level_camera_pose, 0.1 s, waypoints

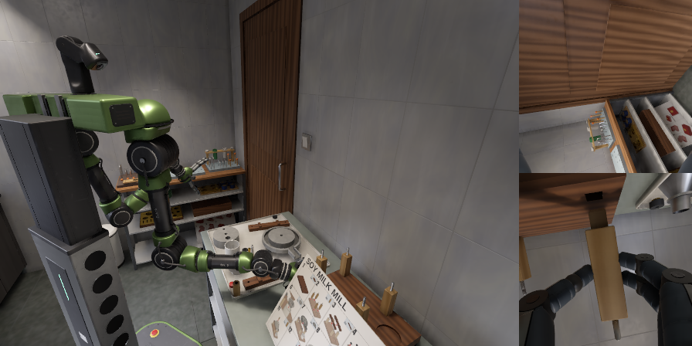R 220 689 742, 82 32 48, -48 -7 87, 23, tips 0 -19 144, 12 21 146, -12 22 146. L -332 524 1323, 68 33 66, -26 94 -20, 126, tips 0 103 127, 12 -102 129, -12 -102 129. Base. Camera 805, 0 36 93, 100 1 0
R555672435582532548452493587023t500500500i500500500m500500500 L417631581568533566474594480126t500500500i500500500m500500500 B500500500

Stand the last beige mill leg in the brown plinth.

R555674435583531547453493588009t500522491i500479491m500478491
